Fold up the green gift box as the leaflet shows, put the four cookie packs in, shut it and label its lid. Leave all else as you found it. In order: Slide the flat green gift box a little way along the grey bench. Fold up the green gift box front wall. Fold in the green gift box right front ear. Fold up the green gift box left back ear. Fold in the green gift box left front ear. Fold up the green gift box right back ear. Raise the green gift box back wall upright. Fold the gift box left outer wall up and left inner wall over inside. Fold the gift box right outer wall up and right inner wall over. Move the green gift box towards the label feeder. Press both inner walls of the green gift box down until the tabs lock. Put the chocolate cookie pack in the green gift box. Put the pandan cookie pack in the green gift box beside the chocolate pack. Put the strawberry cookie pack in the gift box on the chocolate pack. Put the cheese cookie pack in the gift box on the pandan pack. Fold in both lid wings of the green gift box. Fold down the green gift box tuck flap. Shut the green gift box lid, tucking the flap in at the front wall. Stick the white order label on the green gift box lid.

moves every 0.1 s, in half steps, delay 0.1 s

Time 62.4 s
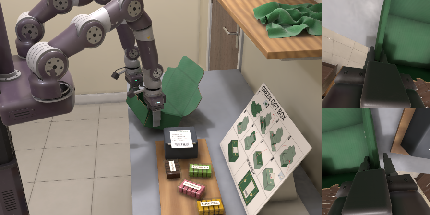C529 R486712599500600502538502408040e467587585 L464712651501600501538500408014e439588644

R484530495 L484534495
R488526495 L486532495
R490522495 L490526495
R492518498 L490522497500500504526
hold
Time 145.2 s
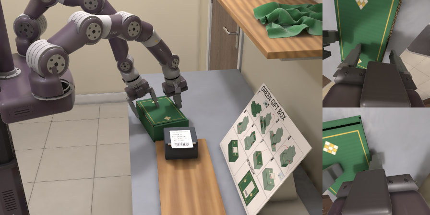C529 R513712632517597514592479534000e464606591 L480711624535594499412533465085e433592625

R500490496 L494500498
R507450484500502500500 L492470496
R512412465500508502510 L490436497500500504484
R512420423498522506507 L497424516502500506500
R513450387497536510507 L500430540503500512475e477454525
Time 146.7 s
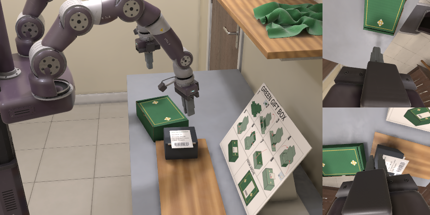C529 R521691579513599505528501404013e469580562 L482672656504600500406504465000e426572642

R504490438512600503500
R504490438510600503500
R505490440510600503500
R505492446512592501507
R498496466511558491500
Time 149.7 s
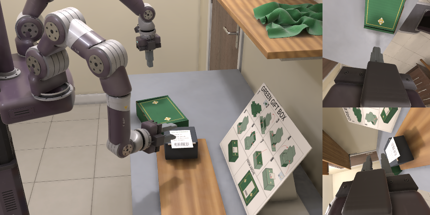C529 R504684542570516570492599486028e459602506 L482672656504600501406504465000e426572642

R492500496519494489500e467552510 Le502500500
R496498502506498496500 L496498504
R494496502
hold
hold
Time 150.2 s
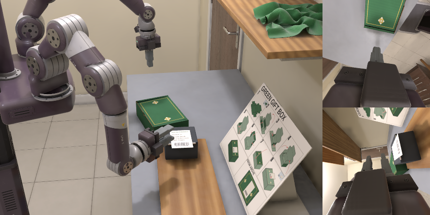C529 R502683541568500574500600500028e454616504 L482672656504600501406504465000e426572642

hold
hold
L496498504
L498498506
hold
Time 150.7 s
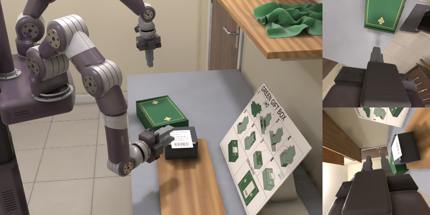C529 R503684540568500574500600500028e454615504 L483672657504600501406504465000e426572642

hold
hold
R498502502 L496502502
R498512502 L496514502e500518500
R496528502e502530500 L496530502e500534500
R496542502e500544500 L498542500e500548500
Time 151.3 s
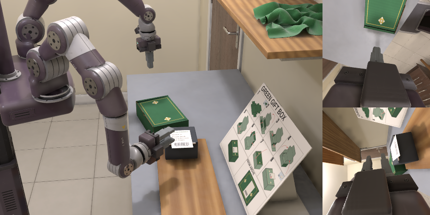C529 R503686540568500574500600500028e454617504 L482675657504600501406504465000e427574642

R498550500e500552500 L498550500e502552500
R498554500e500558500 L498554502e504554500
R498550500e500552500 L498550502e504550500
R498542502e500546500 L496544502e502546500
R498530502e500534502 L496532500e498540498
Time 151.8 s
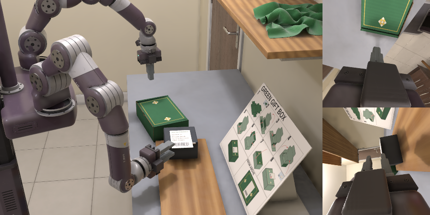C529 R503702540568500574500600500028e454634504 L483690657504600501406504465000e427590642

R496514502 L498514500e498524498
hold
hold
L496500502
hold
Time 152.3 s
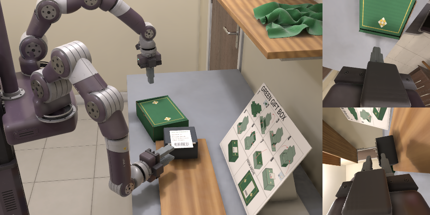C529 R502704540568500574500600500028e454635504 L483692657504600501406504465000e426592642

hold
R513500517
R534502540500498500496
R536502544500496500500
R522498529500498498489
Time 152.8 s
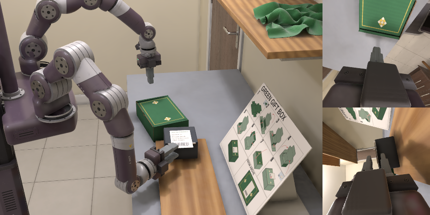C529 R507704546567500574500600500024e457636508 L482692657504600501406504465000e426592642

R511498517
R504498508500500500484
hold
hold
R498496494
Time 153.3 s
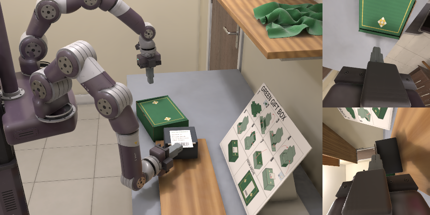C529 R510704549566499575500600501000e460637511 L482692657504600501406504465000e426592642

R499486484
R500460474
R497436476
R497444488
R498470498
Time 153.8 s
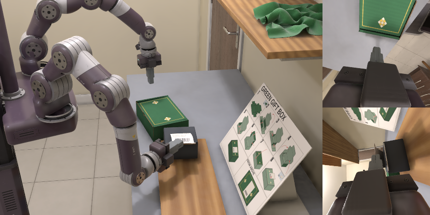C529 R510695544567500575500600500000e458629509 L482692656504600501406504465000e426592642

R500490502
R500496500
hold
hold
R492464538500516498500
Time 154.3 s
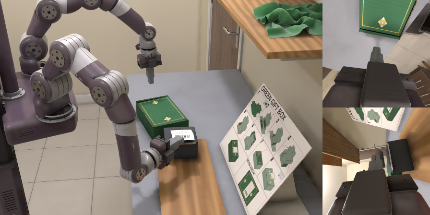C529 R511693544566500575500600500000e458626509 L483692657504600501406504465000e426592642

R490438576500534498500
R500452602502542500500
R514482611502544500500
R514500609502546500500 L500498500
R502506604500548500500
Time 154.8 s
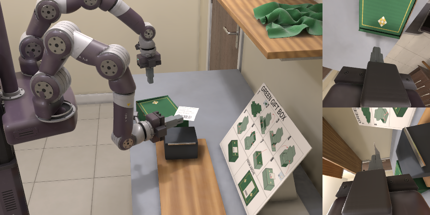C529 R512684566587500549500600500000e459616533 L482692657504600501406504465000e426592642

R478510603500550500500
R454514598500550500500
R439514593500550498500
R429516588502552500500
R423516586502552502500
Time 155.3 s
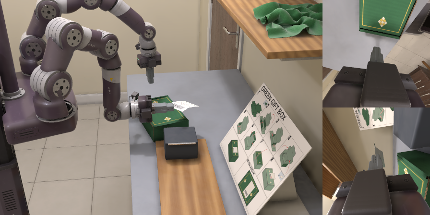C529 R502688594600499500501600499000e438620588 L482692657504600501406504465000e426592642

R423516584502550502500
R427522584500548506500
R433530580495546514500
R457522554497530512500
R481510523500512506500
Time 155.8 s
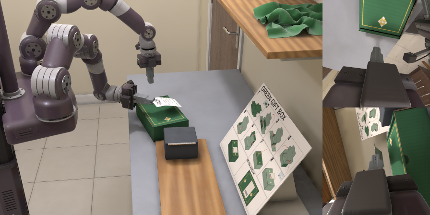C529 R485694614592504460495600498000e423631606 L482692657504600501406504465000e426592642

R494502504500504502500
R498500498
hold
hold
hold
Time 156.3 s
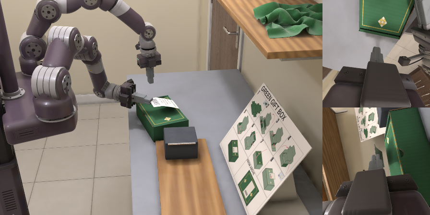C529 R484695615591505458494600497000e422632607 L482692657504600501406504465000e426592642

hold
R500498496
R500498494
hold
hold
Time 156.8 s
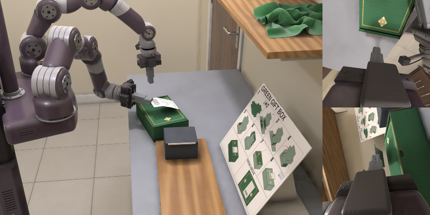C529 R484695615591505458494600497000e423632607 L482692657504600501406504465000e426592642

hold
R498514496 L520504459500500494500
R494530494 L545512420501500486500
R494536492 L554514403501500484500
R494532492 L554514403501500484500
R496518494 L554514405499500482500
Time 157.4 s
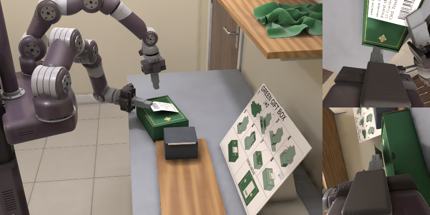C529 R484701614591504458494600497000e422638608 L492695641513599502407513466000e430595632

L551518407495500482500
L543536422495500488500
L529556442496500492500
L516552469
L503538488
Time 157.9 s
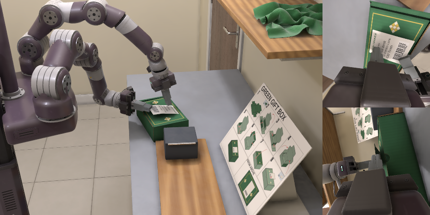C529 R483703614591505458494600498000e422638608 L503705621523597499409522465000e436606624

L498518498
R496498500500500500512
hold
hold
R500498498
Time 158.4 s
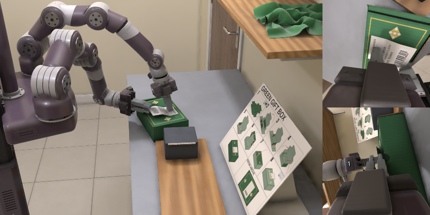C529 R483702614591505458494600497012e422638608 L504707621524597499409523465000e436607624

R498498496500502500500
R491496481500510500500
R484494467502520500500
R478494459500526500500
R478494459500528502500 L498506500
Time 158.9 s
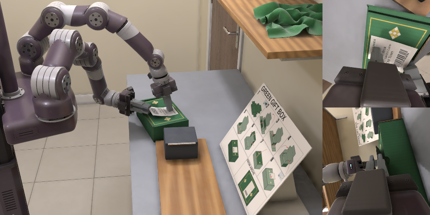C529 R481702610587505452493600498012e422638608 L504707621524597499409522465000e436607624

R472496458502528504500 L498494500
R464498458504530506500 L490480495500500504528
R460498456500530502500 L449470481501500522500
R460496458496526496500 L412474467502500538500
R474496472498516494500 L431498474502500530500
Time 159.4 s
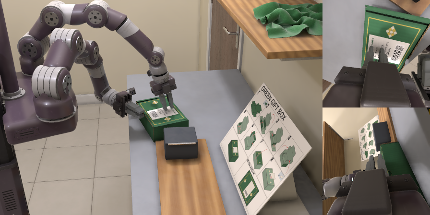C529 R474701599572507431491600501012e423636608 L500704620517598499408516465028e435603623

L473522488
R500500498 L494536498500500504500
L498536500
L498522500
L496512498
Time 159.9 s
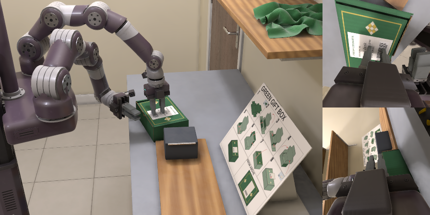C529 R470701596567505426493600501012e423637608 L491708616504600500406504465028e436606621

L496496498
L494474500498500502509
L489442509
L481420523500500500506
L467430548
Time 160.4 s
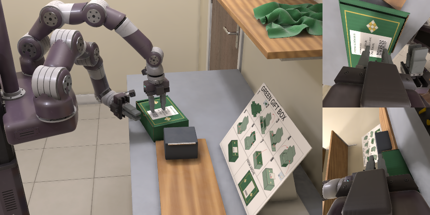C529 R471701596567505426493600501012e423637608 L490700618504600499406503465043e432597622

L458450568502500500506
L453458577
R498498498500502500514 L453460579500500500506
R485494487504506502500 L453460577
R473488478508512502514 L451460577502500502505
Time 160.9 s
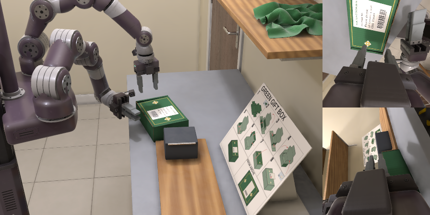C529 R470701596567505426493600501026e423637608 L480688635505600500406504465055e423587631

R467486474502518500500 L454460575
R471488476496520500500 L458462568
R483492485494514500500 L473476545
R492496492496508500500 L489490519
hold
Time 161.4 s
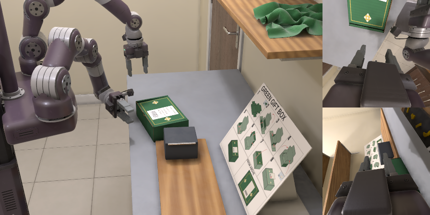C529 R464698591556505417493600501040e423635607 L469679653504600500406504465060e413579639

L498496498502500500500
hold
hold
hold
hold
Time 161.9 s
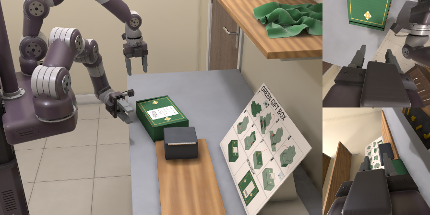C529 R464698591555505417493600501040e423635607 L468679653504600501406504465060e413579639

L500498496
L500498494
hold
R498498498
hold
hold
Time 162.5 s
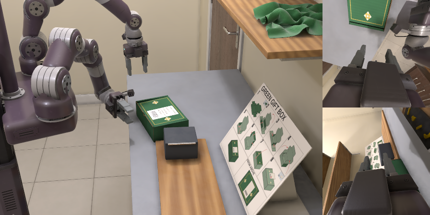C529 R464698591555505417493600501040e423635607 L469679653504600501406504465060e413579638

hold
hold
hold
hold
hold
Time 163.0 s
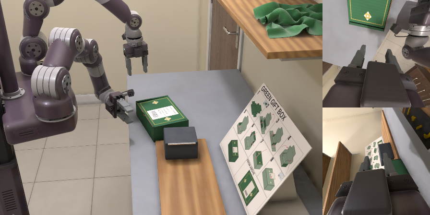C529 R464698591555505417493600501040e423635607 L469679653504600501406504465060e413579638

done
